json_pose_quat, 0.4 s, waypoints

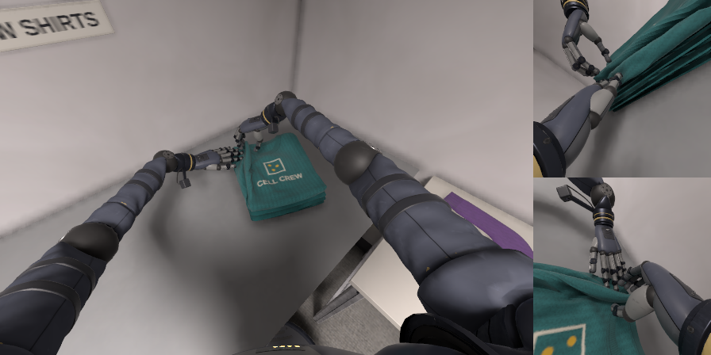R 717 -33 120, 4 11 -99, 34 93 12, 39, tips 15 20 124, 21 74 125, 4 74 125, -13 75 122, -28 77 109. L 692 77 24, 21 -33 -92, -32 87 -38, 29, tips 56 -104 74, 27 -141 100, 5 -154 102, -17 -145 97, -40 -123 85. Base. Head -9 49. Camera 127 -12 613, 65 -10 -75, -15 -99 0
{"right": {"position": [0.717, -0.033, 0.120], "rotation": [0.011, 0.172, 0.983, 0.060], "gripper": 0.039, "thumb": [0.015, 0.020, 0.124], "index": [0.021, 0.074, 0.125], "middle": [0.004, 0.074, 0.125], "ring": [-0.013, 0.075, 0.122], "little": [-0.028, 0.077, 0.109]}, "left": {"position": [0.692, 0.077, 0.024], "rotation": [0.074, -0.179, 0.964, -0.183], "gripper": 0.029, "thumb": [0.056, -0.104, 0.074], "index": [0.027, -0.141, 0.100], "middle": [0.005, -0.154, 0.102], "ring": [-0.017, -0.145, 0.097], "little": [-0.040, -0.123, 0.085]}, "base": [0.000, 0.000, 0.000], "head": [-0.152, 0.849]}

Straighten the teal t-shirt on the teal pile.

{"right": {"position": [0.719, -0.030, 0.103], "gripper": 0.038, "middle": [0.004, 0.072, 0.125]}, "left": {"position": [0.692, 0.077, 0.021], "rotation": [0.074, -0.179, 0.964, -0.180], "gripper": 0.030, "index": [0.027, -0.145, 0.092], "middle": [0.004, -0.153, 0.102], "ring": [-0.017, -0.144, 0.097]}}
